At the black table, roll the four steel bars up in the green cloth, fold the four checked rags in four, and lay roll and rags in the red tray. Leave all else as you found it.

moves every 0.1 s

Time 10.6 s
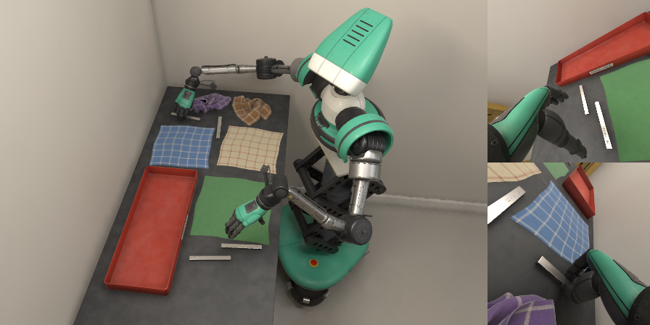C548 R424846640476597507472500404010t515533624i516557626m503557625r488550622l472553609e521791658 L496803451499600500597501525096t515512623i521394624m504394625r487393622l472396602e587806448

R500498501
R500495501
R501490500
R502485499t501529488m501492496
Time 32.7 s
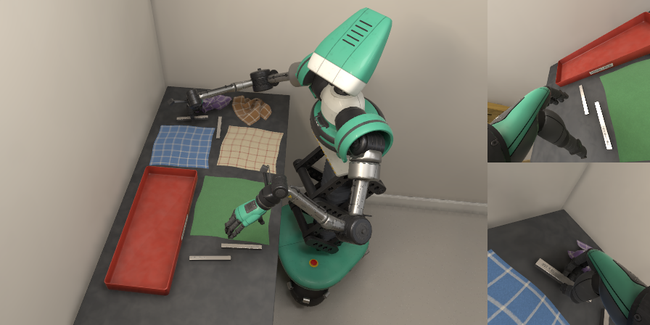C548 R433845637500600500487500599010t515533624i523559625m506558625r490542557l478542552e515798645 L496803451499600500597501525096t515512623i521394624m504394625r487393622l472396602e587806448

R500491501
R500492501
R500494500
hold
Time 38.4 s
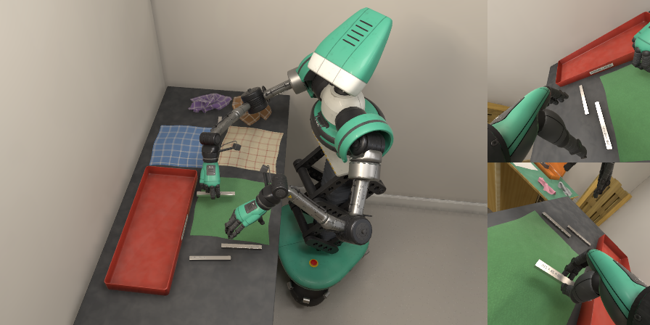C548 R466833510500600500502500400010t514533624i523558626m506558625r490543556l478542551e506795605 L496803451499600500597501525096t515512623i521394624m504394625r487393622l472396602e587806448

hold
hold
B500502500
B501509498
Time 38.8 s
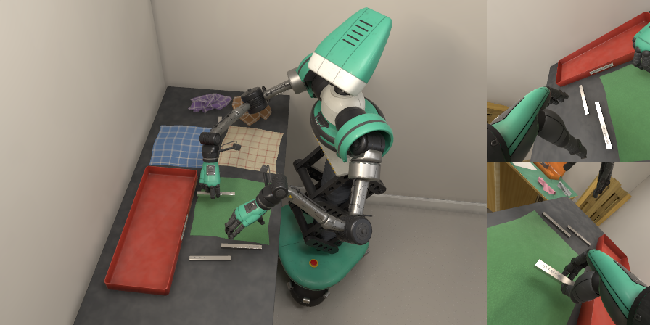C548 R466833510500600500502500400010t514533624i523558626m506558625r490543556l478542551e506795605 L496803451499600500597501525096t515512623i521394624m504394625r487393622l472396602e587806448

B503518497
R501499497 B505529495
B507538494
R501499497501500500500 B508547491
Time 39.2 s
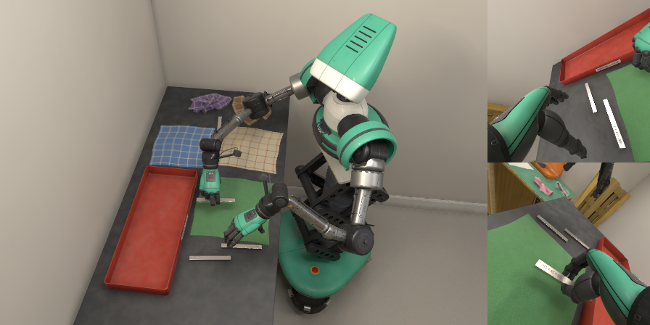C548 R467833500500600499500499400010t514533624i523558626m506558625r490543556l478542551e508795596 L495803440499600500597501524096t515512623i521394624m504394625r487393622l472396602e586806438

R501499498 B509554490
Rt504527489i498486494m500486493 B510560489
B511564489
B511566489
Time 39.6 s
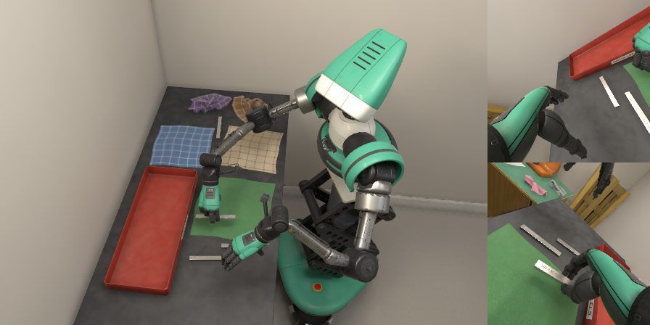C548 R467833479500600500497500400010t514533624i524558625m507558625r490543556l478542551e511795575 L494803419499600500598501521096t515512623i521394624m504394625r487393622l472396602e585806415

B511568488
B511567488
B511565489
B510560490
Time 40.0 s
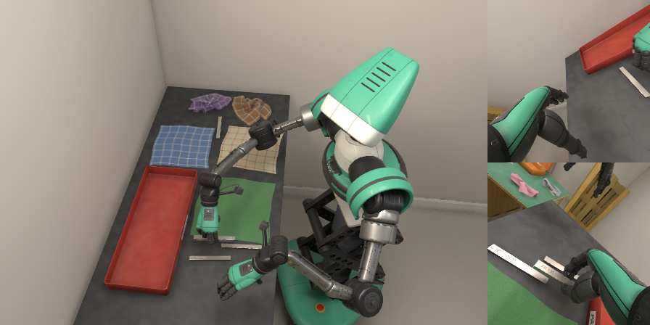C548 R467833456500600500494500400010t514533624i524558625m507558625r490543556l478542551e514795551 L492803395499600500598501518096t515512623i521394624m504394625r487393622l472396602e582806389

B509555490
B508548491
B507540493
B505531495
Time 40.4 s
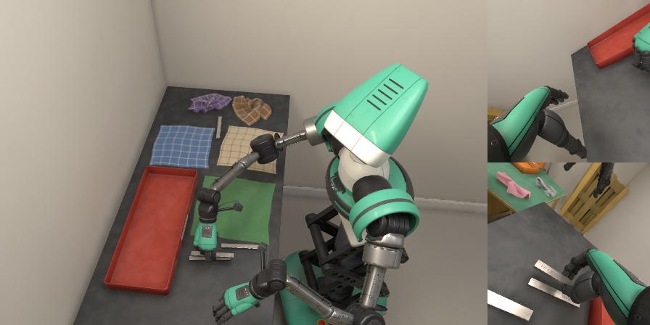C548 R466833440500600500492500400010t514533624i524558625m507558625r490543556l478542551e515795533 L489804379499600500599501516096t515512623i521394624m504394625r487393622l472396602e580806369

B503521497
B502511498
hold
Rt505527489i498488495m498486492
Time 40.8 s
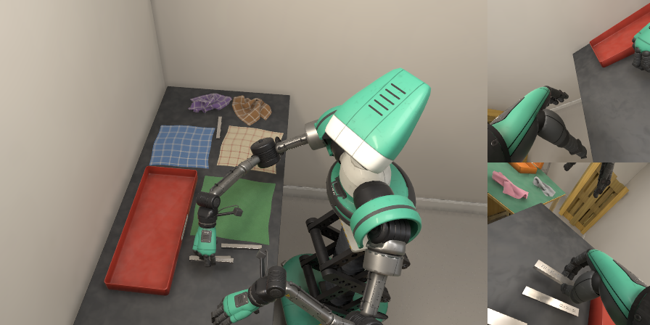C548 R466833437500600500491500400010t515533624i524558625m507558625r490543556l478542551e515795528 L489803376499600500599501515096t515512623i521394624m504394625r487393622l472396602e579806363

hold
hold
Ri497487495m500487494
hold
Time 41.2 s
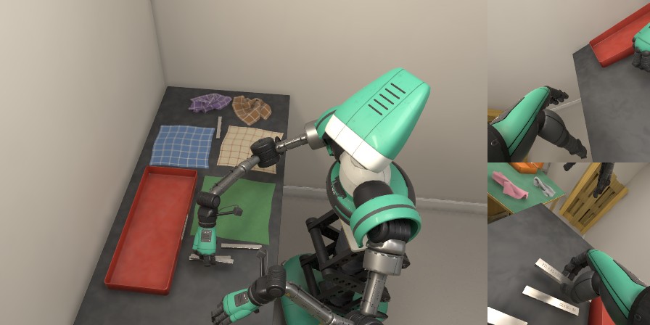C548 R466833437500600500491500400010t516533624i524559625m507558625r490543556l478542551e515795528 L489803376499600500599501515096t515512623i521394624m504394625r487393622l472396602e579806364

hold
hold
R500501500500499500500
R499503499500498500500
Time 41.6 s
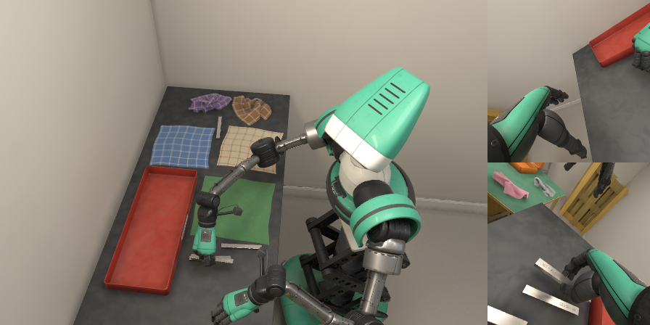C548 R466834438500600500492500400010t516533624i524559625m507558625r490543556l478542551e515795528 L489803376499600500599501515096t515512623i521394624m504394625r487393622l472396602e579806364

R498508498500497500500
R497511497500495500500
R497515497500493500500
R496516497500493500500
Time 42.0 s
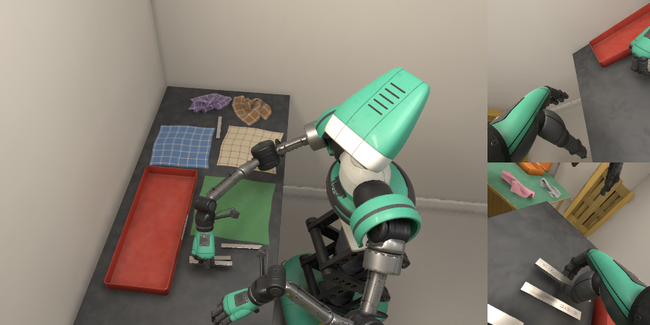C548 R465839437500600500500500400010t516533624i524559625m507558625r490543556l478542551e516795524 L489803376499600500599501515096t515512623i521394624m504394625r487393622l472396602e579806364

R497516497500494500500
R498514497500495500500
R499510498
R499508500
